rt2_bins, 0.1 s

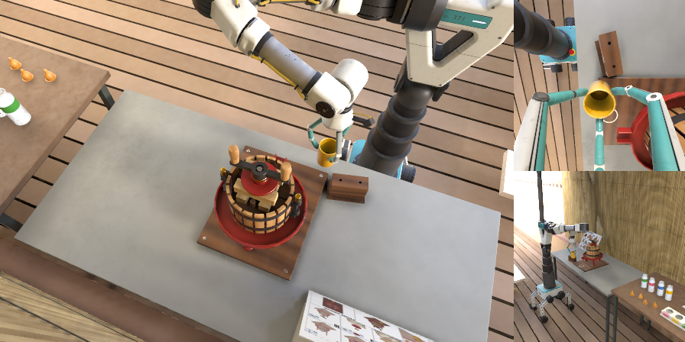R 271 -210 158, 0 1 -100, 84 -55 0, 53, tips 0 -32 199, 29 16 199, -29 17 200. Base. Camera 885 -205 1091, -45 -17 -88, -32 95 -2

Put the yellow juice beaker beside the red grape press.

0 127 109 121 128 128 153 199 128 128 128 128 128 128 128 128 128 128 128 128
